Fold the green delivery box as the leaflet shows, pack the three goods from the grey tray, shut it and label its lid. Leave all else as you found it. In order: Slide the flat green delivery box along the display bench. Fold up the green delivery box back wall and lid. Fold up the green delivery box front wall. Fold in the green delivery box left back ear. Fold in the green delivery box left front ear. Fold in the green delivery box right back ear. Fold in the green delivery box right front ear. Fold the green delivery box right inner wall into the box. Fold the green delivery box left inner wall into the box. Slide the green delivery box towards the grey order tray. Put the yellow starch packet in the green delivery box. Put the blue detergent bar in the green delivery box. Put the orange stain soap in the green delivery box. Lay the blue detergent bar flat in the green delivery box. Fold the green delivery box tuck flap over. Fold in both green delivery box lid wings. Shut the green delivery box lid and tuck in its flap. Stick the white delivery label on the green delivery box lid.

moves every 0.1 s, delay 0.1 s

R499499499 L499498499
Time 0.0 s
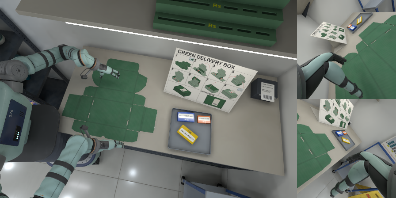C570 R460713267500600500600500501080t513490603i518589604m503590605e410641202 L449722363500600501400500499081t513510603i518411604m503411605e378718404

R499495499 L499494499e498479512
R498486499500500499500e498492500 L498486499500500499500e493445528
R497479500e496487500 L498479500e490426529
R497479499e497485501 L498478500e492429520
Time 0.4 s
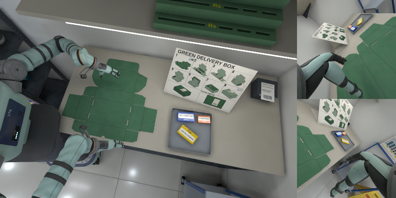C570 R460709267500600500600500501080t513490603i518589604m503590605e409639202 L449718363501600501400501499081t513510603i518411604m503411605e377707410

R499484499e498488502 L498483500e495442511
R501494499500500501500 L500492499e498460506
L501498500500500501500e500479503
hold
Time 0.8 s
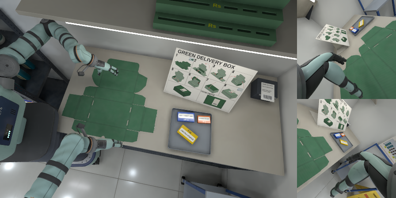C570 R460704267500600500600500501080t513490603i518589604m503590605e408634202 L449713363501600501400501499081t513510603i518411604m503411605e374681416

hold
hold
hold
B500498502
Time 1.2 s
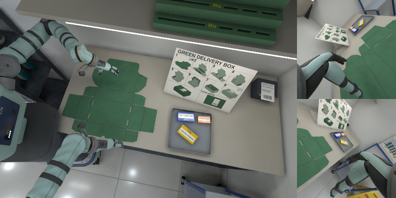C570 R461704267500600500600500501080t513490603i518589604m503590605e408634202 L449713364500600501400500499081t513510603i518411604m503411605e374679417

B500493508
B499487516
B499480524
B499474531
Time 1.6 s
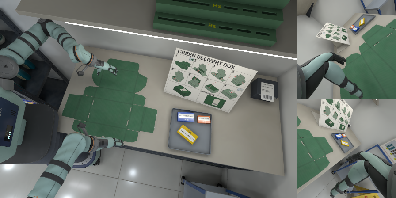C570 R461704268500600500600500504080t513490603i518589604m503590605e410634201 L446714364500600501400500496081t513510603i518411604m503411605e371679415

B499469538
B499463545
B499458551
B499453557
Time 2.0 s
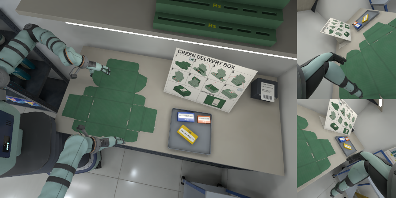C570 R463704270500600500599500517080t513490603i518589604m503590605e420634197 L436713363500600501401500484081t513510603i518411604m503411605e357679405

B499449562
B499444567
B500441571
B500438575
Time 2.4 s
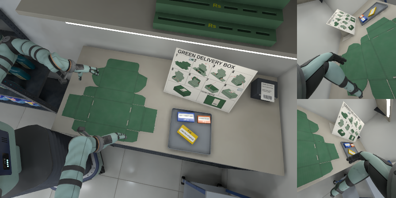C570 R465704273500600500593500536080t513490603i518589604m503590605e436634194 L420713359500600501406500465081t513510603i518411604m503411605e335679386

B500436578
L501499499 B500434580
B500432582
B500432583
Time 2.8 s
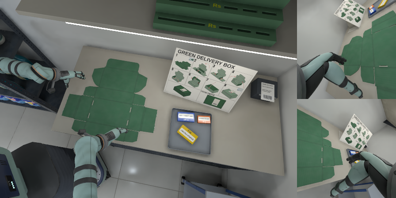C570 R466704277500600500582500557080t513490603i518589604m503590605e457634194 L403713350500600501418500443081t513510603i518411604m503411605e314680357

B501432582
B501432581
B500433581
B500436579
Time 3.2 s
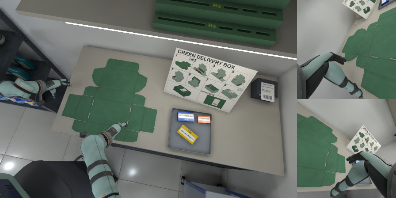C570 R467704282500600500565500576080t513490603i518589604m503590605e479634199 L388713337499600501434500425081t513510603i518411604m503411605e300680321

B500438576
B500440572
B500443568
B500447564
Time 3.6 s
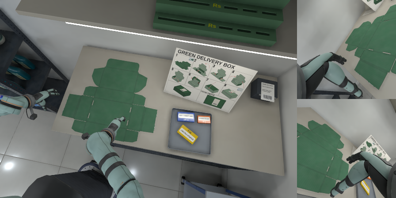C570 R467704286500600500546500589080t513490603i518589604m503590605e497634209 L377713322499600501453500412081t513510603i518411604m503411605e295680285

B499452559
B499457553
B499462546
B499467540
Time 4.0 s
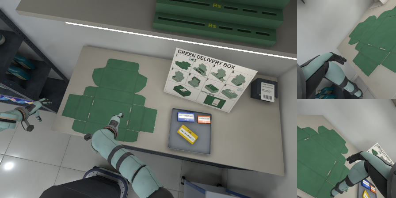C570 R466704290500600500530500595080t513490603i518589604m503590605e510634219 L371713309499600500469500405081t513510603i518411604m503411605e297680257

B499472533
B499478526
B499485518
B500492510
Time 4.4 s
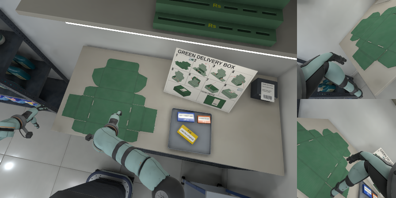C570 R466704292500600500521500598080t513490603i518589604m503590605e516634226 L369713302499600500479500402081t513510603i518411604m503411605e300680242

hold
hold
hold
hold
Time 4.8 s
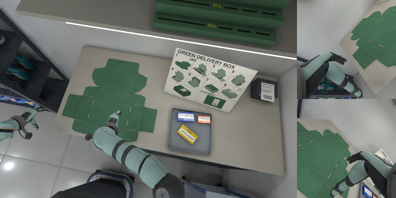C570 R465704292500600500520500598080t513490603i518589604m503590605e517634228 L368713301499600500480500402081t513510603i518411604m503411605e301680239

hold
hold
hold
hold
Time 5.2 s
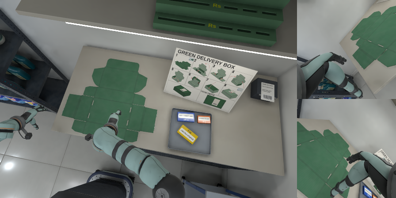C570 R465704292500600500520500598080t513490603i518589604m503590605e517634227 L369713301499600500480500402081t513510603i518411604m503411605e301679239

hold
R499499499500500501500
R496501498499501505500
R490503497497503510500e500506503
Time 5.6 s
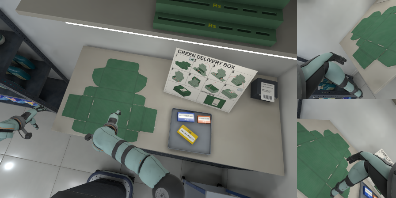C570 R464704292499600499520501598080t513490603i518589604m503590605e517634228 L368713301499600500480500402081t513510603i518411604m503411605e301679239

R483504498495506517500e499507504
R475505498493509524500e501510504
R468504498491511530500e503516505
R463499499489515537500e504519505
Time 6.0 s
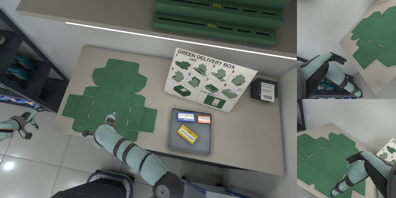C570 R454707291469595492528517594080t513490603i518589604m503590605e518637229 L368713301499600500480500402081t513510603i518411604m503411605e301680239

R459493501486519544500e503521505
R457485504482522549500e505525505
R458475509478526554500e505529505
R463467514473529559500e504532505
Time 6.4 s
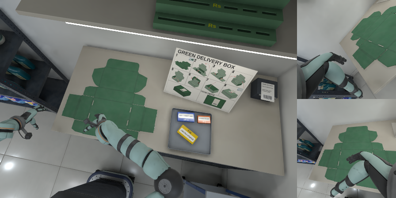C570 R434701293415552493529558576080t513490603i518589604m503590605e519645231 L368713301499600500480500402081t513510603i518411604m503411605e301679239

R473461519469532564500e504536504
R488459526465534566500e503539503
R507460534462534568500e504541500
R529465543462536568500e503540499
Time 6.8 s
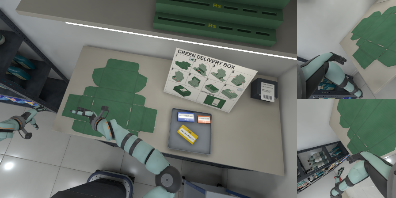C570 R424682305412467536479592532080t513490603i518589604m503590605e521659233 L368713301499600500480500402081t513510603i518411604m503411605e301679239

R553477550463538567500e503538497
R574492552465541565500e502534495
R590509547467543562500e502530494
R599526537469545558500e501527494
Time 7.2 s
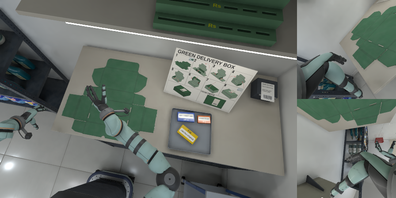C570 R453675329499455589416549524080t513490603i518589604m503590605e522674231 L368713301499600500480500402081t513510603i518411604m503411605e301679239

R600542522470546554500e501524494
R593552505471545550500e500521495
R578558490473543548500e499519495
R560559480475541547500e497518496
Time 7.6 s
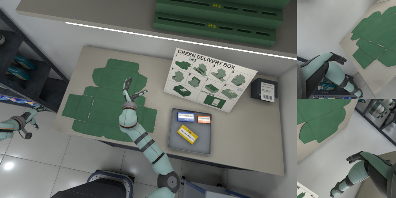C570 R496697336568524570428502569080t513490603i518589604m503590605e523684228 L369713301499600500480500402081t513510603i518411604m503411605e301680239

R540555474477538547500e494518498
R522547473480536547500e492517500
R506538475484534545500
R495529480487531540500
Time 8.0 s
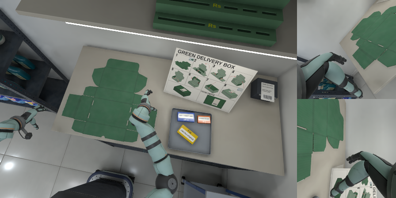C570 R510722324551585515479495598080t513490603i518589604m503590605e522691227 L369713301499600500480500402081t513510603i518411604m503411605e301679239

R490520484490526534500
R489513488492520527500
R491508491494514520500
R494503494496509513500
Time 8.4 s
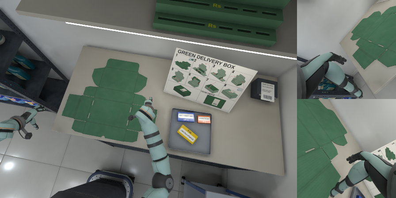C570 R505731317507599491515508599080t513490603i518589604m503590605e519696227 L369713301499600500480500402081t513510603i518411604m503411605e301679239

R497500497498505506500
hold
hold
hold
hold
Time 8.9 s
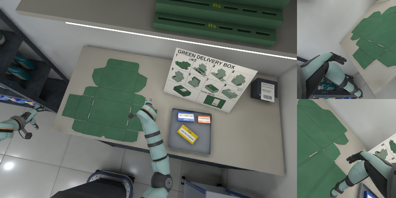C570 R503732316498599488520512597080t513490603i518589604m503590605e518697227 L369713301499600500480500402081t513510603i518411604m503411605e301679239

hold
R500497498
hold
R501498498
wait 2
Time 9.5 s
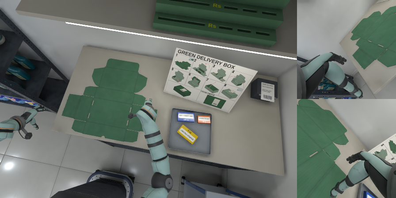C570 R503732316498599488520512597080t513490603i518589604m503590605e518697227 L369713301499600500480500402081t513510603i518411604m503411605e301679239

R501515504 L512506517498500500500
R502530509 L524514535497500500500
R502523507 L530518543496500501500
L529517544497500501500
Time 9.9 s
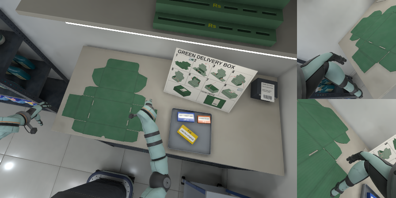C570 R503738318498599488520513597080t513490603i518589604m503590605e515698228 L373716308499600497480497402081t513510603i518411604m503410605e308684246

R501499499 L529516542497500500500
R501497497 L529516540497500500500
R500497497 L529516540498500500500
L527519539498499500500
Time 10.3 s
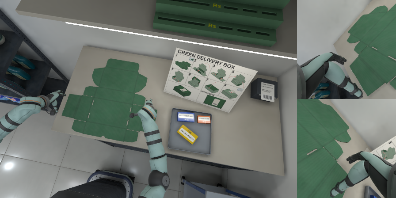C570 R504741319498599488520512597080t513490603i518589604m503590605e515699228 L386725328498599490480490403081t513510603i518411604m503410605e327690259

L518529529
L508536516
L501526506
L499512501
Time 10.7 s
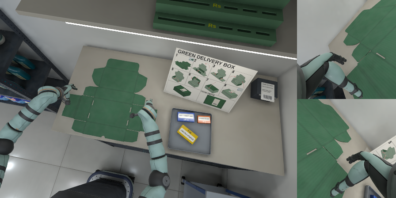C570 R504741319498599488520512597080t513490603i518589604m503590605e515699228 L394737340498599487480487403081t513510603i518411604m503410605e345693264

L499504499
hold
hold
hold
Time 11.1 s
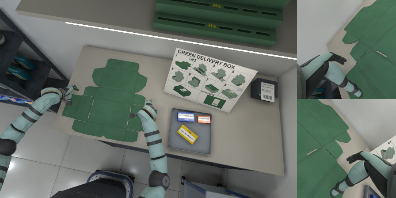C570 R504740318498599488520512597080t513490603i518589604m503590605e515699228 L394741341498599488480488403081t513510603i518411604m503410605e345694264

hold
hold
R499498499 L500497497
L500496497
hold
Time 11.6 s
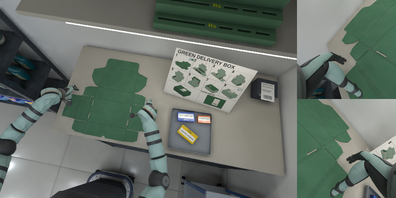C570 R504741319498599488520512597080t513490603i518589604m503590605e515699228 L394740341498599488480488403081t513510603i518411604m503410605e345694263

hold
hold
R499511499 L499511498
R498522500 L498522498
R499518500 L498518498
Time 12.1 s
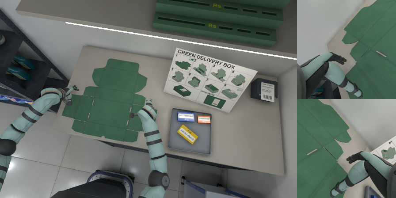C570 R504743319498599488520512597080t513490603i518589604m503590605e514700228 L394742341498599488480488403081t513510603i518411604m503410605e345695263

R499509499 L499509498
R500504498 L500505498
R500503498 L500503498
R500504498500499500500 L500502499
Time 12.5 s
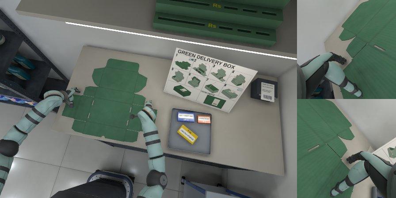C570 R503748319498599488520512597080t513490603i518589604m503590605e513702228 L394748341498599488480488403081t513510603i518411604m503410605e346698262

hold
L501502500
Lm500501501
R499502498m501499501 L501501498
